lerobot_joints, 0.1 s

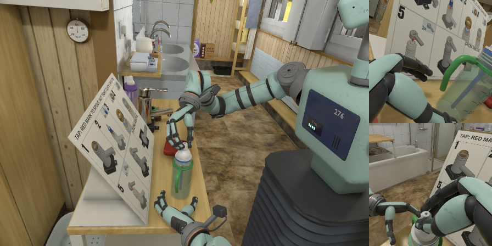R joints 53 33 -23 112 86 -85 79, 501 -9 177, -17 66 -73, 95 32 6, 11, tips 13 27 105, 18 49 105, 4 52 105. L joints 33 33 -23 90 116 -52 32, 519 57 52, -28 -93 -25, -96 29 1, 72, tips 13 3 104, 18 -82 106, 3 -82 105. Torso joints 229. Base. Camera 609 488 521, -18 -86 -48, -98 16 7
{"right_j1.pos": 52.9, "right_j2.pos": 32.8, "right_j3.pos": -22.6, "right_j4.pos": 111.6, "right_j5.pos": 85.8, "right_j6.pos": -85.1, "right_j7.pos": 78.8, "right_grip.pos": 13, "right_thumb_x.pos": 13.1, "right_thumb_y.pos": 27.4, "right_thumb_z.pos": 105.0, "right_index_x.pos": 18.0, "right_index_y.pos": 49.2, "right_index_z.pos": 105.3, "right_middle_x.pos": 3.8, "right_middle_y.pos": 52.3, "right_middle_z.pos": 105.3, "left_j1.pos": 33.0, "left_j2.pos": 32.8, "left_j3.pos": -23.0, "left_j4.pos": 90.3, "left_j5.pos": 116.0, "left_j6.pos": -52.1, "left_j7.pos": 32.1, "left_grip.pos": 90, "left_thumb_x.pos": 13.0, "left_thumb_y.pos": 3.2, "left_thumb_z.pos": 104.2, "left_index_x.pos": 18.0, "left_index_y.pos": -81.8, "left_index_z.pos": 105.5, "left_middle_x.pos": 3.4, "left_middle_y.pos": -81.7, "left_middle_z.pos": 105.4, "t1.pos": 229.5, "forward.pos": 0.0, "left.pos": 0.0, "turn_left.pos": 0.0}

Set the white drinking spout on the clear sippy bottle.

{"right_j1.pos": 52.9, "right_j2.pos": 32.8, "right_j3.pos": -22.6, "right_j4.pos": 111.6, "right_j5.pos": 85.8, "right_j6.pos": -85.1, "right_j7.pos": 78.8, "right_grip.pos": 0, "right_thumb_x.pos": 13.1, "right_thumb_y.pos": 30.4, "right_thumb_z.pos": 104.0, "right_index_x.pos": 18.0, "right_index_y.pos": 47.2, "right_index_z.pos": 104.2, "right_middle_x.pos": 3.7, "right_middle_y.pos": 50.7, "right_middle_z.pos": 104.5, "left_j1.pos": 33.0, "left_j2.pos": 32.8, "left_j3.pos": -23.0, "left_j4.pos": 90.3, "left_j5.pos": 116.0, "left_j6.pos": -52.1, "left_j7.pos": 32.1, "left_grip.pos": 90, "left_thumb_x.pos": 13.1, "left_thumb_y.pos": 3.1, "left_thumb_z.pos": 104.2, "left_index_x.pos": 18.0, "left_index_y.pos": -82.0, "left_index_z.pos": 105.5, "left_middle_x.pos": 3.5, "left_middle_y.pos": -81.9, "left_middle_z.pos": 105.4, "t1.pos": 229.5, "forward.pos": 0.0, "left.pos": 0.1, "turn_left.pos": 0.0}
